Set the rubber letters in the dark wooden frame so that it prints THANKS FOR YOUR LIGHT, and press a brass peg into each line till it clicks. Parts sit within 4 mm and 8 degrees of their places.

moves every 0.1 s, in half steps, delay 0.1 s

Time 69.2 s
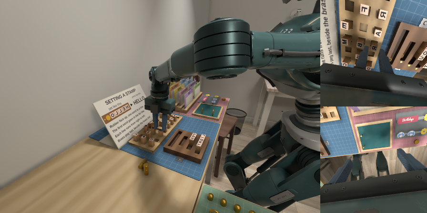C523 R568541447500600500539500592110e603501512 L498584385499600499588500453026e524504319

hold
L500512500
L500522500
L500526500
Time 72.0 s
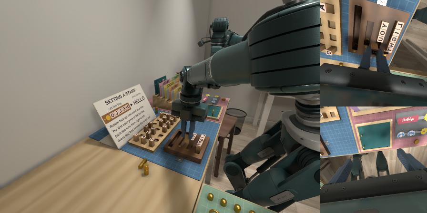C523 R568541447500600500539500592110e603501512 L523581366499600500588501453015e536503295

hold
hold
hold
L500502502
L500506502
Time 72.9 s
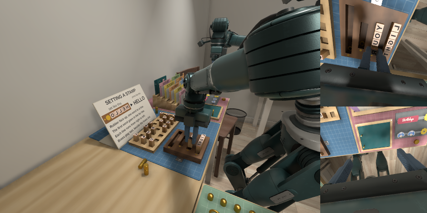C523 R568541447500600500539500592110e603501512 L526585366500600500588500453015e535504296

L500512500
L500512500
L500510500
L500508502
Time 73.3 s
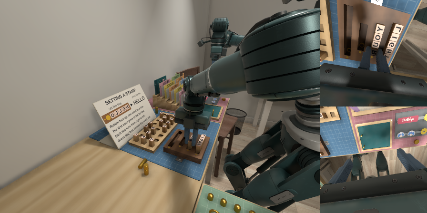C523 R568541447500600500539500592110e603501512 L526588366500600500588500453015e535504297

L500506502
hold
L500502500
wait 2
L500502500500500500510
L500502500500500500508
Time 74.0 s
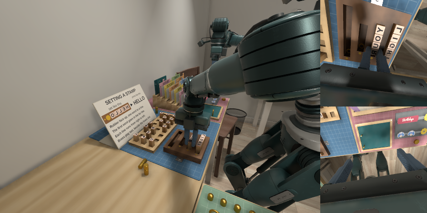C523 R568541447500600500539500592110e603501512 L526589366500600500588500453015e534505297

hold
hold
L500486500
L500464500
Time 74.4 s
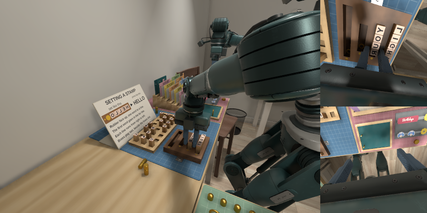C523 R568541447500600500539500592110e603501512 L526589366500600500588500453023e534505297

L490454517
L469464546
L452480572
L445492585e457490585
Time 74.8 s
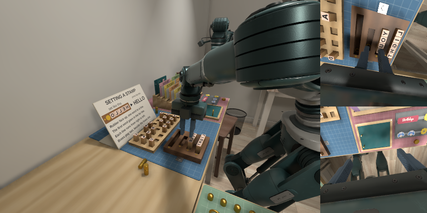C523 R568541447500600500539500592110e603501512 L521581372499600500588500453023e533502300

L443496587500500500503e462492591
L441498587
L441500587
L443500587
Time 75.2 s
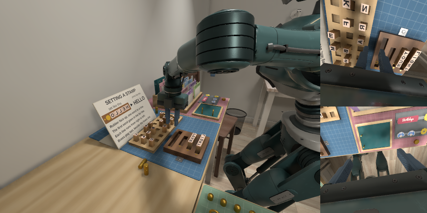C523 R568541447500600500539500592110e603501512 L509580391500600499588500453026e524501319

L450508574
L464520554
L477522531
L491514513
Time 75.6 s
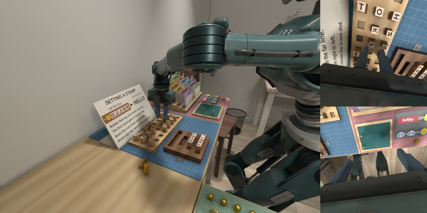C523 R568541447500600500539500592110e603501512 L499583405500600499588500453026e521504336

hold
L500500500
hold
L498506498
L498518498
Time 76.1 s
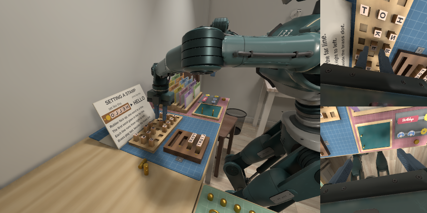C523 R568541447500600500539500592110e603501512 L499584406499600499588500453026e521505338

L500524498
L500524500
L500516500
L500508500
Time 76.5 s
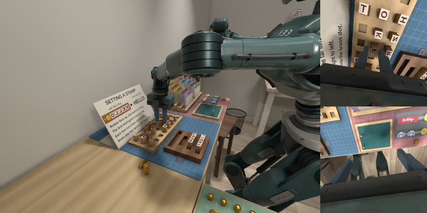C523 R568541447500600500539500592110e603501512 L498588405499600499588500453026e521508338

hold
hold
L500500500500500500497
L500500500500500500497
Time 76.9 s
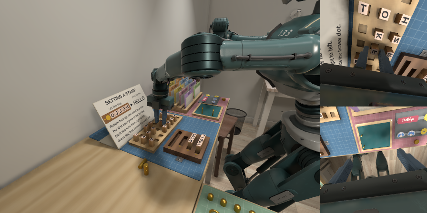C523 R568541447500600500539500592110e603501512 L498589405499600499588500453026e521508338

L500500500500500500474
hold
hold
hold
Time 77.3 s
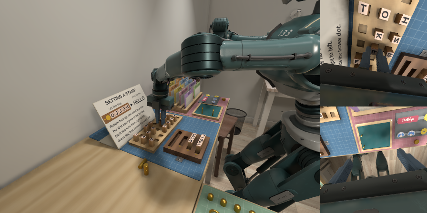C523 R568541447500600500539500592110e603501512 L498589405499600499588500453015e521508339

L500488500
L500468500
L507448491
L517438476e504458463
L531450454
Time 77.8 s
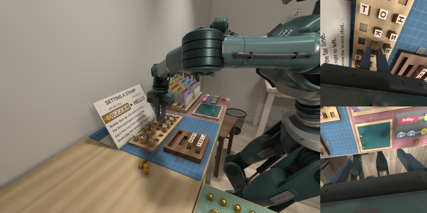C523 R568541447500600500539500592110e603501512 L499583405499600499588500453015e521505337

L545474433
L554496422500500498500
L555502419
L554510428
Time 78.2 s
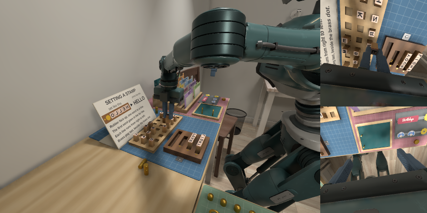C523 R568541447500600500539500592110e603501512 L508576392499600500588501453015e524500322

L554520440
L548532458
L538536478
L525528489
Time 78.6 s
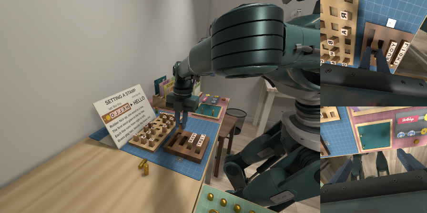C523 R568541447500600500539500592110e603501512 L519580379500600500588500453015e528501308

L512514497
hold
hold
hold
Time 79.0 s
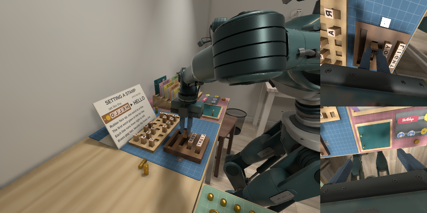C523 R568541447500600500539500592110e603501512 L523584378500600500588500453015e528503308

L500500500
L500504500
L500508502e498498502
L500512502e498500502
L500512500e498500502
